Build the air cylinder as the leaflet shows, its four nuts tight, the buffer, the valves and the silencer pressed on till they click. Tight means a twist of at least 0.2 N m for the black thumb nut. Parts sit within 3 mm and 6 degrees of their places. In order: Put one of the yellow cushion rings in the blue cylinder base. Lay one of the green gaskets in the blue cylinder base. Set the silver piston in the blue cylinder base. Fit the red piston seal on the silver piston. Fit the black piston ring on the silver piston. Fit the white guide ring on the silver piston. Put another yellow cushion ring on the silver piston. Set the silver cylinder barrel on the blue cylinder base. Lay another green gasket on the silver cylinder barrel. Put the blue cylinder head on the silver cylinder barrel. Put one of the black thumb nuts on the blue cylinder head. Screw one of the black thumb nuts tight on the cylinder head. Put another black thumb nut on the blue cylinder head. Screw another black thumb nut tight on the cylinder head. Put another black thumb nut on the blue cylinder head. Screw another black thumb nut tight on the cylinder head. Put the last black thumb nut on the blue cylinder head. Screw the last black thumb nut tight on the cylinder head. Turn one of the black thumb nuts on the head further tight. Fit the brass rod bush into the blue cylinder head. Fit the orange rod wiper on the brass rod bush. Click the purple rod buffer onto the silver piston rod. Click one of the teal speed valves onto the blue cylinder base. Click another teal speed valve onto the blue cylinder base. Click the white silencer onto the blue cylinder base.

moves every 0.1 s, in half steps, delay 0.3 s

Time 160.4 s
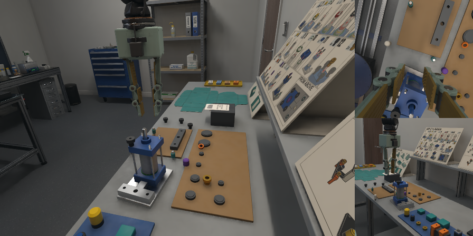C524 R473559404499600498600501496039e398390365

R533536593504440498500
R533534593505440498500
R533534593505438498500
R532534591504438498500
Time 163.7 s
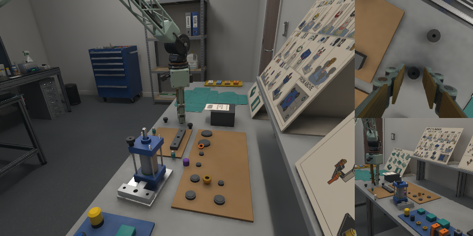C524 R498601477500600500491500600039e427443416

R500486500
R500472500
R500466500
R500472500
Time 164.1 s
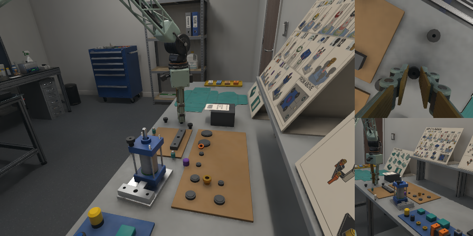C524 R498601477500600500491500600024e427443416

R500486500
hold
hold
R498484496500486500500
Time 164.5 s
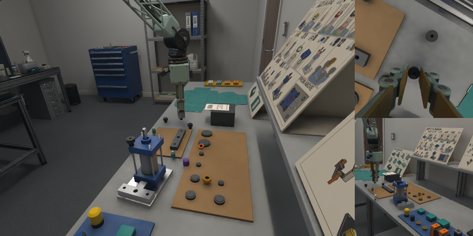C524 R498595477501600500491500600024e425440414

R497466488500470500500
R494454468500454500500
R491460447499446503500
R488466429499440503500
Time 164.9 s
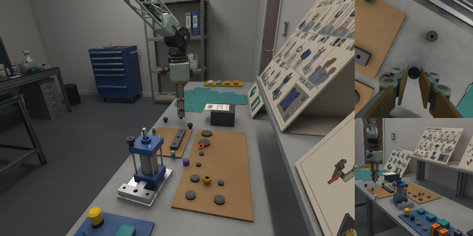C524 R498594476500600500488500599024e425439414

R486472421499438503500
R485474417498438501500
R485476417496440502500
R485474417496438502500
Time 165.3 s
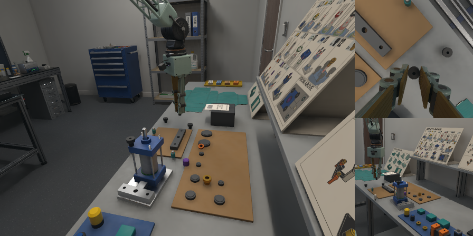C524 R496585467501600501452500588024e422429407

R486474416496438502500
R484474415496438502500
R485474417496438502500
R485476419496438502500
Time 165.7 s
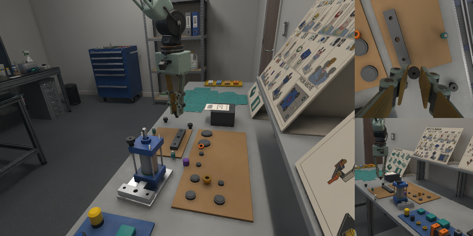C524 R493581452501600502422500563024e419419396

R485476417496438502500
R486476416496438502500
R486474416496438502500
R486474416496438502500
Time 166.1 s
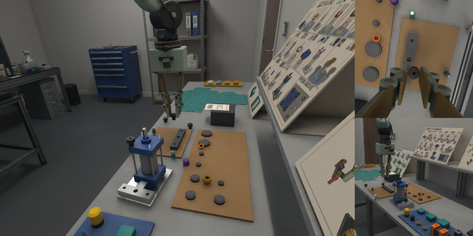C524 R490575432501600502401500516024e416410385

R485476417496438502500
R485476417496438502500
R487476418496440502500
R485474417496438502500
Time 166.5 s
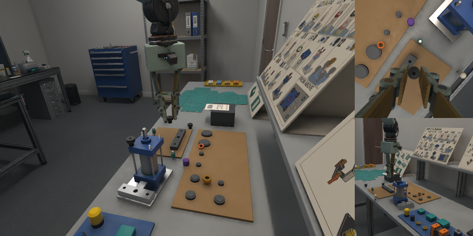C524 R487570415500600501404501472024e412402374

R485474417498438501500
R485476419497440499500
R488478424497444499500
R491484441496456502500
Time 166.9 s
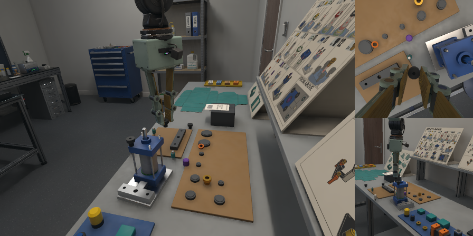C524 R484565400500600501422501437024e408396363

R494488461496472502500
R497496484496486502500
hold
hold
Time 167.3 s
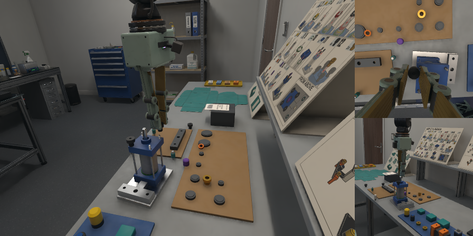C524 R481560383501600502458502409024e403391354

R500500500
R500500500
R500510500500502500500
R501520497
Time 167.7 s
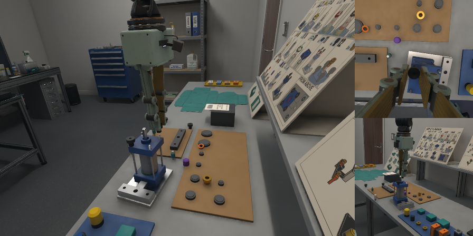C524 R481560380500600500464500407024e403390353

R502526499
R500522500
hold
R500502500
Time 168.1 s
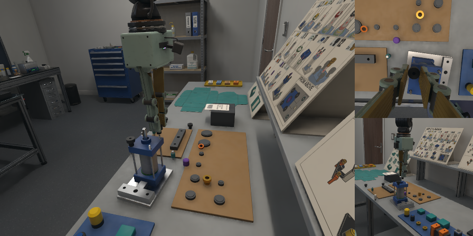C524 R481561380500600500463500407024e404391354

hold
hold
R500502500500536500500
R500502500500570500500
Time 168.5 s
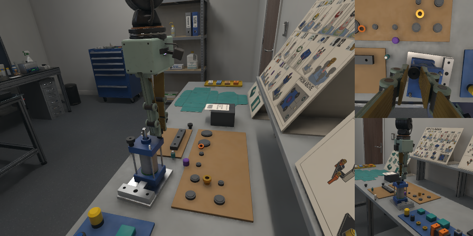C524 R481564380500600500463500407024e406392354

R501502502500586500500
R503502501500586500500
R503502501500586500500
R502502499502586499500
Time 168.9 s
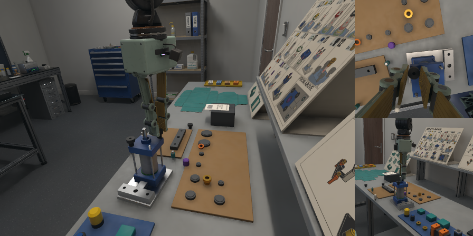C524 R481564380500600500436500423024e406392354

R502502499502586499500
R502502499500588500500
R503502501500586500500
R502502499500586500500
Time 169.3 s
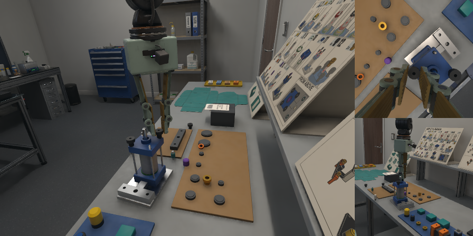C524 R481564380500600500403500475024e406392354

R502502499500586500500
R502502499500588500500
R502502499500586500500
R502502499500586500500
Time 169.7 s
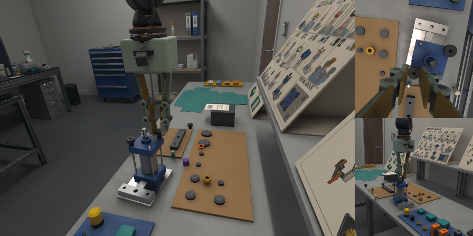C524 R481564380500600500404500528024e406392354

R502502499500586500500
R502502499500586500500
R502502499500586500500
R502502499500586500500
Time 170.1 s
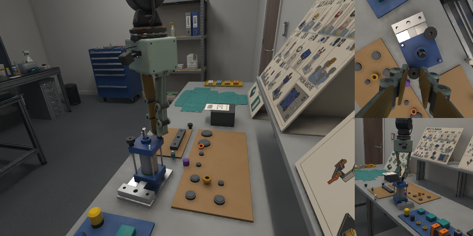C524 R481564380500600500439500579024e406392354

R502502499502586499500
R500502500500586500500
R500502500500588500500
R500502500500586500500
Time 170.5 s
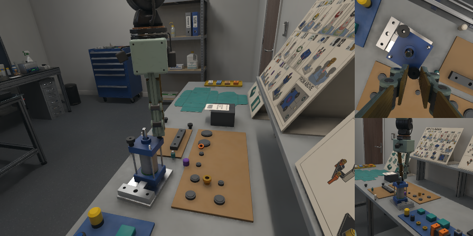C524 R481564380500600500505500600024e406392354

R502502499502586499500
R500502500500586500500
R500500500500586500500
R500500500500586500500
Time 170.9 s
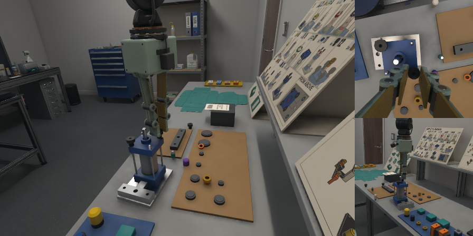C524 R481564380500600500562500578024e406392354

R500500500502586499500
R500500500500584500500
R500500500500584500500
R500500500500586500500
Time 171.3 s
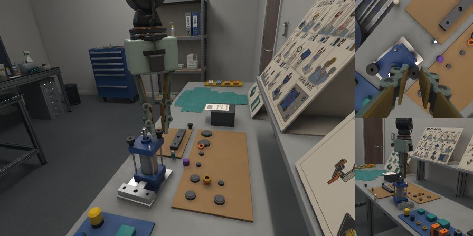C524 R481564380500600500596500527024e406392354

R500500500502586499500
R500500500500586500500
R500500500500586500500
R500500500500586500500
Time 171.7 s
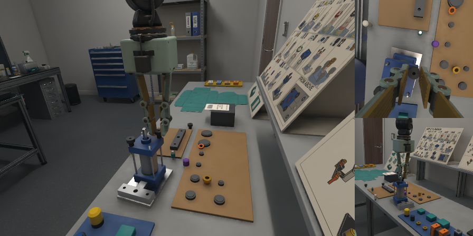C524 R481564380500600500596500473024e406392354

R500500500500566500500
R500500500500534500500
hold
hold
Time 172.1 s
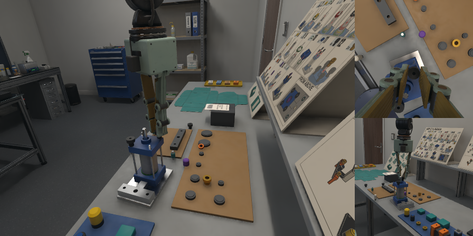C524 R481564380500600500557500418024e406392354

R500500500500500500514
R500500500500500500507
hold
hold
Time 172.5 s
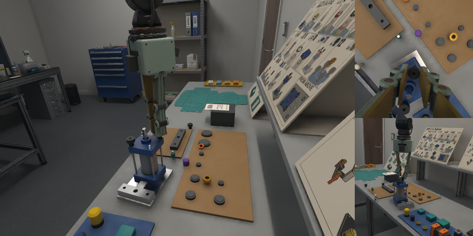C524 R481564380500600500550500413024e406392354

hold
hold
hold
R503500501
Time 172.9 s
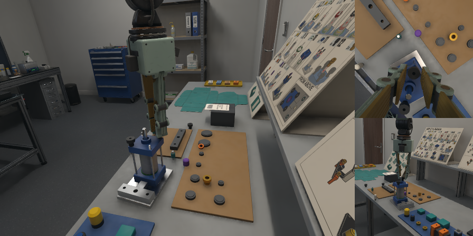C524 R481564380500600500550500413031e406392354

R503500501500494500500
R501500502500466500500
R500500500500434500500
R500500500500418500500
R500500500500416500500
R500500500500416500500
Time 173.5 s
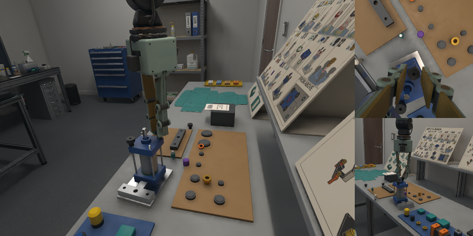C524 R481564380500600500558500418031e406392354

R500500500500416500500
R500500500500416500500
R500500500500416500500
R499500498500416500500
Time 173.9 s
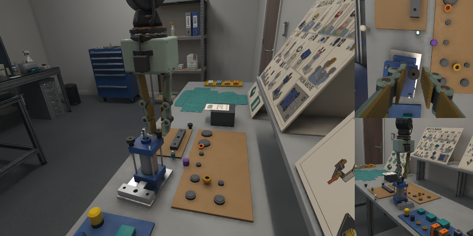C524 R481564380500600500594500466031e406392354

R500500500500416500500
R500500500500416500500
R500500500500416500500
R500500500500416500500
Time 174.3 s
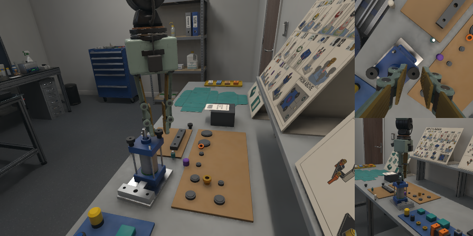C524 R481564380500600500597500526031e406392354

R500500500500416500500
R500500500500416500500
R500500500500416500500
R500500500500416500500
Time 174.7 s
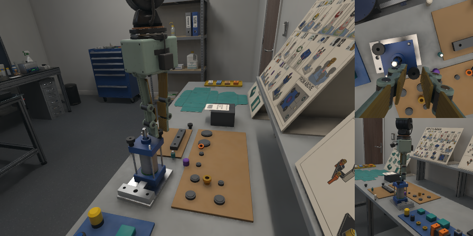C524 R481564380500600500558500582031e406392354

R500500500500416500500
R500500500500416500500
R500500500500416500500
R500500500500416500500
